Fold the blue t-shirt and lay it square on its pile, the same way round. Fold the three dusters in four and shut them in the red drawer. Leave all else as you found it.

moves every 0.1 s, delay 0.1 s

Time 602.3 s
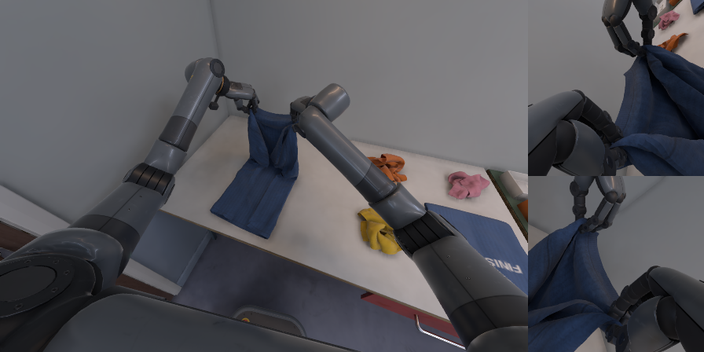C549 R529593390514592537459471586000t518545620i525561625m506561626r487554621e581590283 L484593411514592537406524475000t518455621i525440625m506441625r487448621e431586311 E511549

R484512465503500498500 L483512464503500498500
R486512469503500498500 L485513468503500499500
R487513471503500498500e504514484 L486513471503500499500
R487514472504500498500e504513484 L487513472503500499500
R487514472504500499500 L487514472504500499500
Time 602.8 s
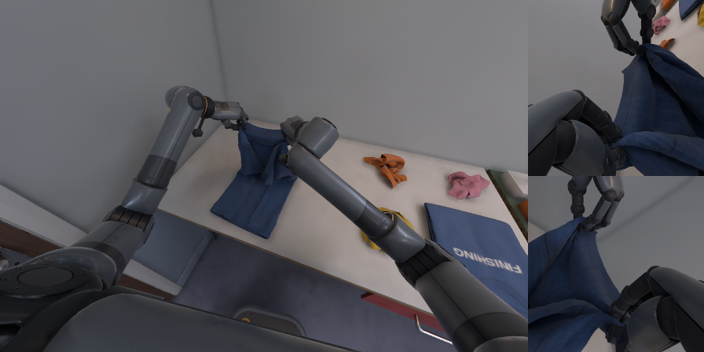C549 R521600371516589543458467584000t518545620i525561625m506561626r487554621e583601273 L476600392517589543407529477000t518455621i525440625m506441625r487448621e419602294 E511549

R488514472503500499500 L487515472504500499500
R488515473503500498500 L488516473503500499500
R488516474503500498500 L488516474503500499500
R488518474504500498500 L488518474503500498500
R488519474504500498500 L488519474504500498500
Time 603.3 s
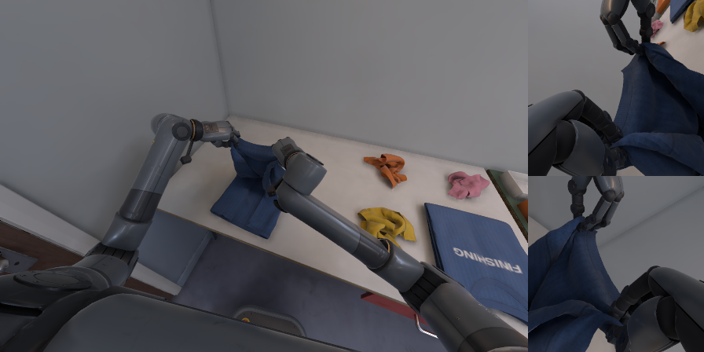C549 R514607357519585549457462582000t518545620i525561625m506561626r487554621e584608264 L469607378519585549408532479000t518455621i525440625m506441625r487448621e413611275 E511549

R488521474504500498500 L489521474504501498500
R488522475504500499500 L488522475504501499500e499510462
R489524476504500499500 L488523476504500499500
R490525477504500498500e501507482 L489524476504500498500
R490525477504500498500e501506484 L490525477504500498500
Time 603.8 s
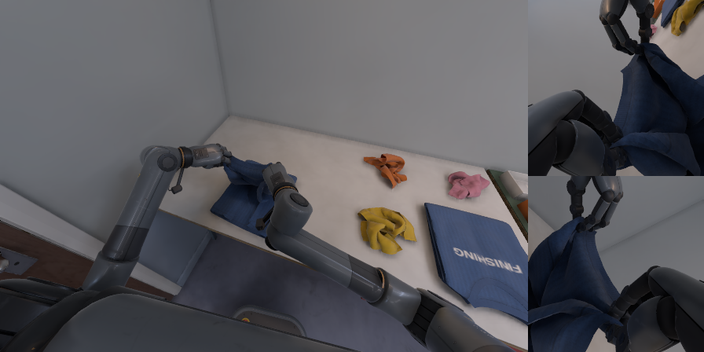C549 R508620342521580557455456578000t518545620i525561625m506561626r487554621e583615251 L462620363522580557409537482000t518455621i525440625m506441625r487448621e411617250 E511549

R490525478504500498500e499506484 L490525478504500499500
R490527480504500499500e498506484 L491526480504500499500
R491527481503500499500 L491527480503500499500
R492528481503500498500 L492528481503501499500
R492528482504500498500 L492528482503501499500
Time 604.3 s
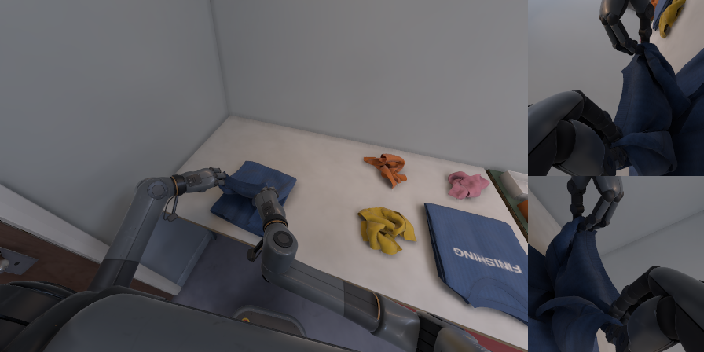C549 R503632332523575562454452575000t518545620i525561625m506561626r487554621e583618244 L457632353523575562410541485000t518455621i525440625m506441625r487448621e413617235 E511549

R492528483504500499500 L492527483503500498500
R492526484503500499500 L493526484504500498500
R493524485503500499500e497502495 L493524486504500499500
R494522487503500499500e498501497 L494521486503500499500
R495521488503500499500e497502497 L495520487503500499500
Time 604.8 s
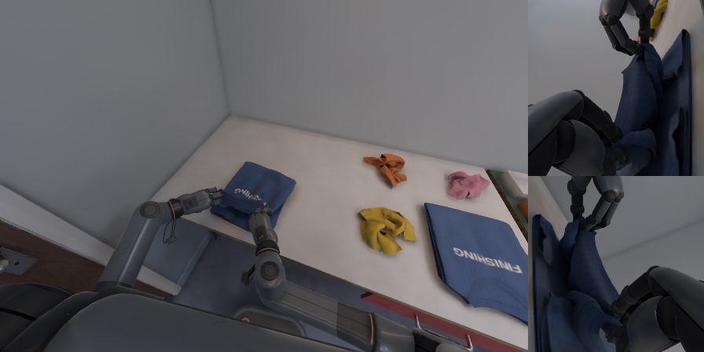C549 R498648322525569567453448571000t518545620i525561625m506561626r487554621e581620238 L453648343526570567411544488000t518455620i525440625m506441625r487448621e417616222 E511549

R496518489503500499500 L496518489503500499500
R498510493 L497511494
R499503497
hold
hold
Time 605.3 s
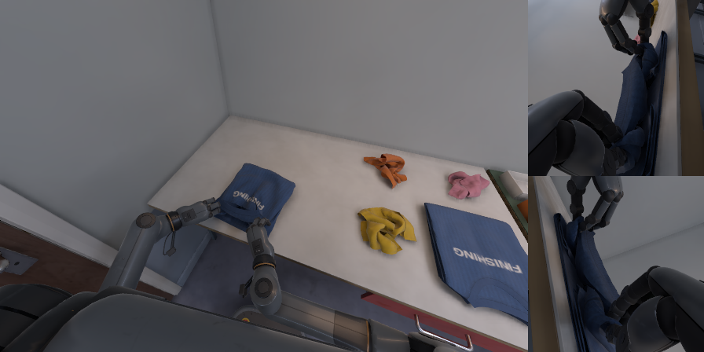C549 R497654318526567570452446570000t518545620i525561625m506561626r487554621e580621237 L452654339526567569411545490000t518455620i525440625m506441625r487448621e418616219 E511549

R500500500
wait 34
Rt503524487i498479491m500487494r500501500 Lt504475487i498522490m500511495r500499500
Rt501508496i499489496m500495497r499507501 Lt501491495i499511495m500503497r499493500
Rt499488502i500503499m500505498r499508500 Lt500512502i500496499m500493499r499486500
Rt499479503i501508500m500508499r499511499 Lt499522503i501490499m500489500r499484500
Rt499477503i501510500m500509500r499509499 Lt499524503i501488500m500489500
Rt500487501m500505500r499508500 Lt499513502i501493501m500494501
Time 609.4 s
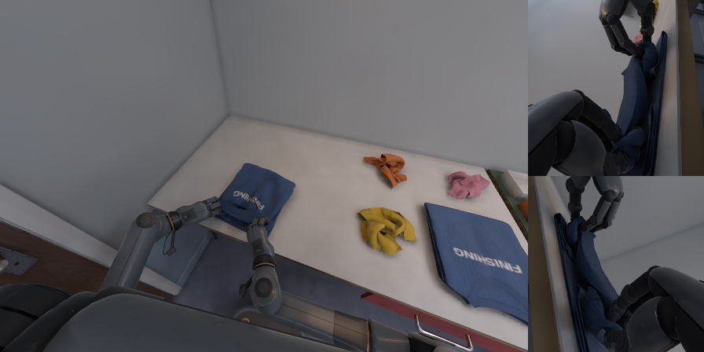C549 R497654318526567569452446570013t517535622i525564624m506566624r486562621e580621237 L452654339526567569411545490012t517464622i525437624m506435624r486435621e418616219 E511549

Rt500496501i500502500 Lm500499500
hold
Rt500501500 Lt500499500
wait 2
R500499500 L500499499
hold
R500499500 L500499500
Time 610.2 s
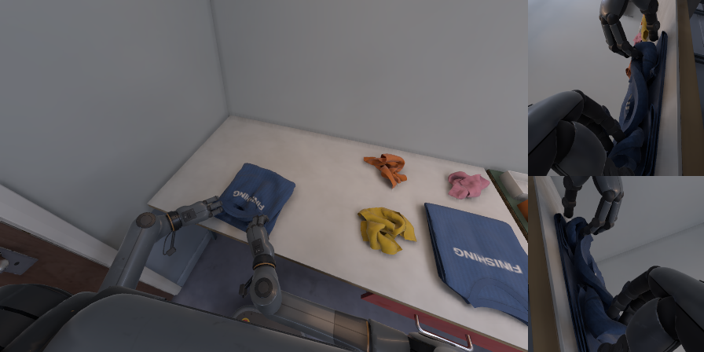C549 R497654318526567570452446570030t517524623i526570625m506570624r485570621e580621237 L452654339526567569411545490030t517477624i526430625m506430624r485430621e418616219 E511549

R500499500
L500499500
R500499500 L500498500
R500498500 L500498500
R500496497 L498496497
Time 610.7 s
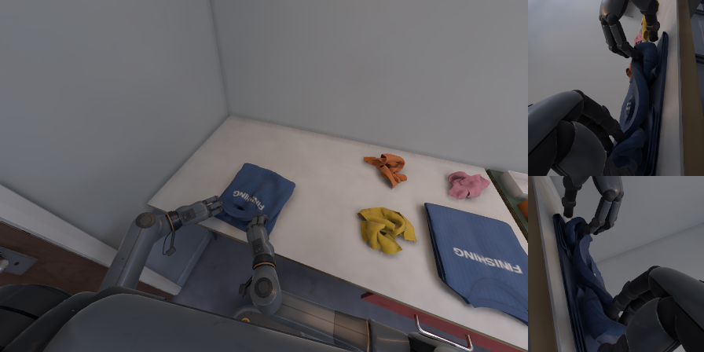C549 R497653318526567570452446570030t517524623i526570625m506570624r485570621e580621237 L452653339526567569411545489030t517477624i526430625m506430624r485430621e418616219 E511549

R498491490 L494491491
R497485484 L491485487
R498481481 L490481485
R500481484499501501500t500494500i501506500m500505500r499506500 L492481488498499499500t500504499i500496499m500496500r500495500
R503483492496504504500t500490500i501510500m500510500r499510500 L497483495493497499500t500510500i501490500m500490500r499490500
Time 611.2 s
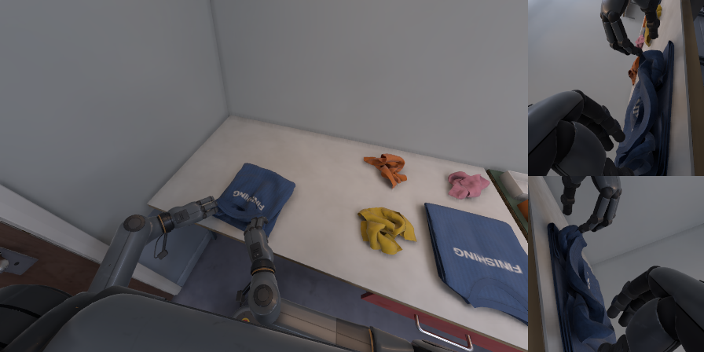C549 R496647312526567569452446570030t517524623i526570625m506570624r485570621e581621233 L448647335526567569412545489030t517477624i526430625m506430624r485430621e417613214 E511549

R505485498493507507500 L501485500490495500500i501491500
R505487501492508509500 L503486502489493500500
R505487501492507509500 L503487502488493499500
R505487501492507509500e493503496 L503488502488493499500
R505488501492507509500 L504488503489493500500
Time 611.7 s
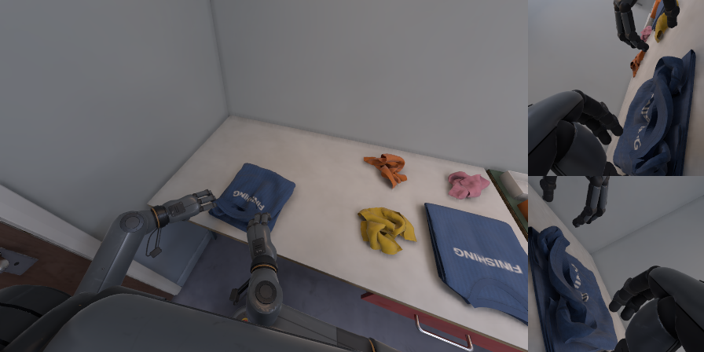C549 R498639310524578558467450580050t517514623i527580625m506580624r484580621e578623228 L448639333521578559414543473050t516486624i527420625m506420624r484420621e413611213 E511549

R506489503492507508500 L504489504489494500500
R506490503492507508500 L504490504488494499500
R506491503492507509500 L504491504488493499500e502507514
R507492505492508508500 L506492506488493500500
R510493509492509507500 L509493509489494501500
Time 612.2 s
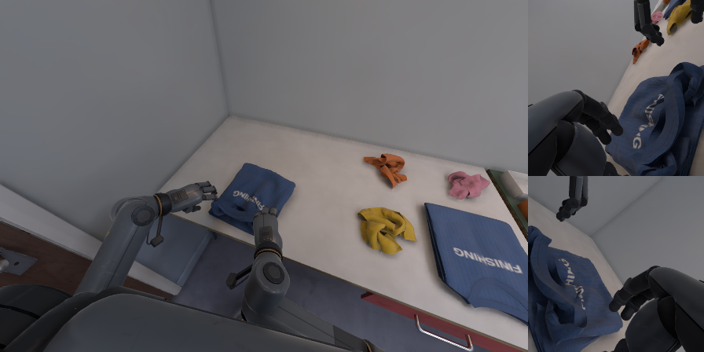C549 R501633311515590541488461591050t517514623i527580625m506580624r484580621e571624225 L450633335516590541419535453050t516486624i527420625m506420624r484420621e412613221 E511549

R513493513491510507500 L511494515489494502500
R516494518490510507500e486501512 L515494521489493503500
R519495523490509506500e495499523 L519494527489493503500
R522495528490509506500e505496533 L522495532489493502500
R525495531491510507500e506494534 L525496535488494502500e513506558
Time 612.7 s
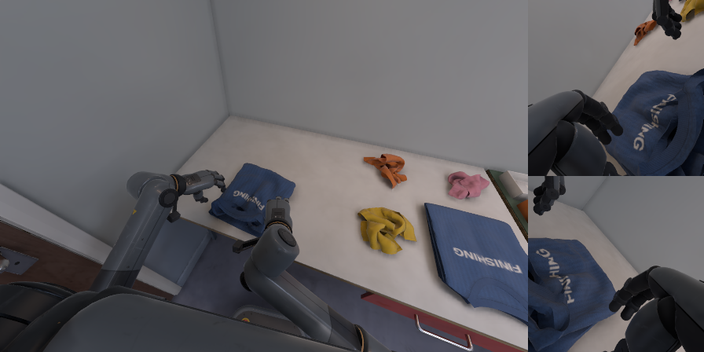C549 R509631319510597524506476597050t517514623i527580625m506580624r484580621e566625231 L457631343509597524424522439050t516487624i527420625m506420624r484420621e412617238 E511549

R526496533491510507500e506492533 L526496537488494503500e517502560
R521497527492508505500e507492528 L522496531491495502500
R511498514 L512498516
R503498502 L503499502500499500500
L499499497
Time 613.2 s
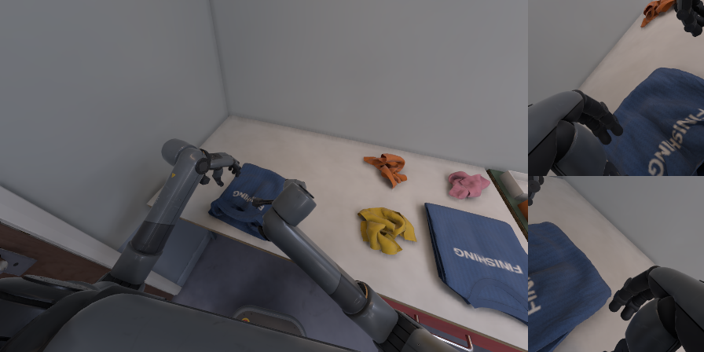C549 R519630332503600508522492597050t517514623i527580625m506580624r484580621e569622244 L467629358503600507429508430050t516487624i527420625m506420624r484420621e418618262 E511549

hold
hold
R501501502
R501501502 L500501501
hold
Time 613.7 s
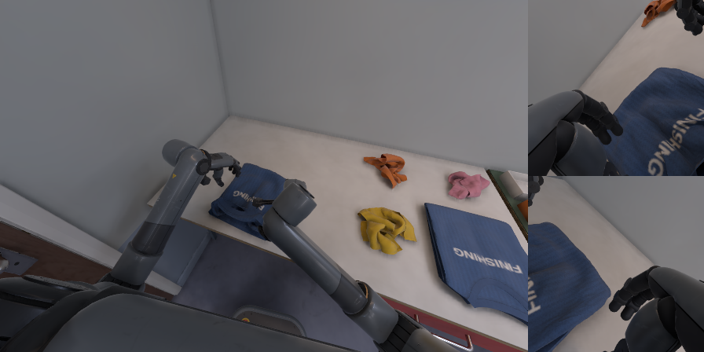C549 R519629332503600508522491597050t517514623i527580625m506580624r484580621e569622245 L467629358503600508430508429050t516487624i527420625m506420624r484420621e418618263 E511549

L500500500
hold
hold
R503502520499503501500e502494518 L506501521499498500500
R506503540498505502500e503487535 L512503541497496500500
